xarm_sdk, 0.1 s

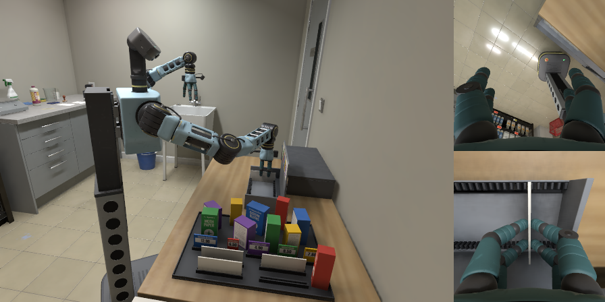R 594 -184 915, 1 0 -100, 56 83 1, 1, tips 19 -8 130, 19 9 131, -19 8 131, -19 -9 131. L 381 361 1220, 0 0 -100, 0 -100 0, 112, tips 19 66 131, 19 -66 131, -19 -66 131, -19 66 131. Base. Camera -73 -1109 1431, 41 85 -34, 90 -42 4
right.set_servo_cartesian([594.2, -183.6, 915.3, 179.7, 0.2, 145.7])
right.set_gripper_position(5)
right.move_thumb(18.6, -8.3, 130.4)
right.move_index(18.6, 8.6, 130.7)
right.move_middle(-18.6, 8.4, 130.7)
right.move_ring(-18.6, -8.6, 130.7)
left.set_servo_cartesian([380.8, 360.5, 1220.2, 180.0, 0.1, 0.0])
left.set_gripper_position(850)
left.move_thumb(18.6, 66.1, 131.0)
left.move_index(18.6, -66.1, 131.1)
left.move_middle(-18.6, -66.1, 131.0)
left.move_ring(-18.6, 66.1, 131.0)
base.move(0.0, 0.0, 0.0)

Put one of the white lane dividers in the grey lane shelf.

right.set_servo_cartesian([594.3, -183.7, 914.5, 179.7, 0.3, 145.7])
right.set_gripper_position(58)
right.move_thumb(18.6, -11.1, 130.4)
right.move_index(18.6, 11.5, 130.6)
right.move_middle(-18.6, 11.3, 130.6)
right.move_ring(-18.6, -11.5, 130.5)
left.set_servo_cartesian([380.8, 360.6, 1220.3, 180.0, 0.1, 0.0])
base.move(0.1, 0.1, 0.0)
